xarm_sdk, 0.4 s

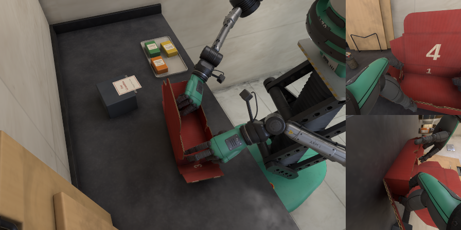R 536 6 32, 77 3 -63, -3 100 1, 0, tips 14 40 123, 22 52 125, 8 52 124, -10 42 57, -22 42 51. L 483 178 58, 44 -40 -80, -83 -53 -19, 96, tips 15 14 122, 24 -105 124, 6 -106 125, -10 -40 66, -21 -39 60. Base. Camera 632 571 743, -9 -61 -79, -99 15 0
right.set_servo_cartesian([536.4, 6.1, 31.9, 179.0, 50.6, -179.3])
right.set_gripper_position(0)
right.move_thumb(14.2, 39.8, 123.4)
right.move_index(21.6, 52.1, 124.7)
right.move_middle(8.5, 51.6, 124.2)
right.move_ring(-10.3, 41.5, 56.9)
right.move_little(-21.8, 41.6, 51.2)
left.set_servo_cartesian([482.5, 177.6, 58.0, -167.0, -34.4, -65.0])
left.set_gripper_position(850)
left.move_thumb(14.9, 13.7, 122.5)
left.move_index(23.7, -105.2, 124.5)
left.move_middle(6.2, -106.1, 125.3)
left.move_ring(-10.0, -40.3, 65.9)
left.move_little(-21.3, -39.1, 59.8)
base.move(0.0, 0.0, 0.0)

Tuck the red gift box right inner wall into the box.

right.set_servo_cartesian([537.1, 3.8, 23.5, 179.7, 50.0, -179.3])
right.move_thumb(19.0, 64.6, 112.3)
right.move_index(20.5, 41.4, 120.2)
right.move_middle(5.5, 39.8, 117.8)
right.move_ring(-10.5, 41.7, 56.8)
right.move_little(-21.4, 41.6, 50.9)
left.set_servo_cartesian([493.1, 177.8, 45.9, -173.1, -34.9, -61.2])
left.move_thumb(14.8, 10.8, 123.1)
left.move_index(23.8, -106.0, 124.5)
left.move_middle(6.2, -105.7, 125.4)
left.move_ring(-9.7, -40.2, 65.5)
left.move_little(-21.0, -39.1, 59.9)
base.move(0.1, 0.1, 0.0)
